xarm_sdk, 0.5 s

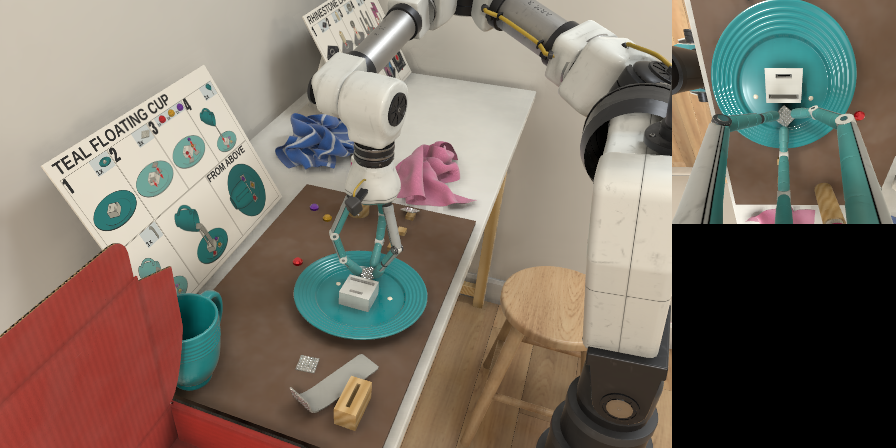R 403 -58 43, 0 0 -100, 89 -46 0, 22, tips 0 -15 199, 17 9 199, -15 8 200. Base. Camera 106 698 689, 35 -74 -57, -90 -43 0
arm.set_servo_cartesian([403.1, -58.0, 42.9, -179.8, 0.2, 62.8])
arm.set_gripper_position(105)
arm.move_thumb(0.0, -14.9, 198.6)
arm.move_index(17.4, 8.7, 199.0)
arm.move_middle(-15.1, 8.3, 199.5)
base.move(0.0, 0.0, 0.0)

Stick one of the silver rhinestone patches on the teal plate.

arm.set_servo_cartesian([401.1, -58.4, 33.4, -180.2, 0.2, 60.4])
arm.set_gripper_position(33)
arm.move_thumb(0.0, -12.4, 197.6)
arm.move_index(10.9, 6.2, 197.0)
arm.move_middle(-9.6, 5.3, 197.0)
base.move(0.0, 0.1, 0.0)
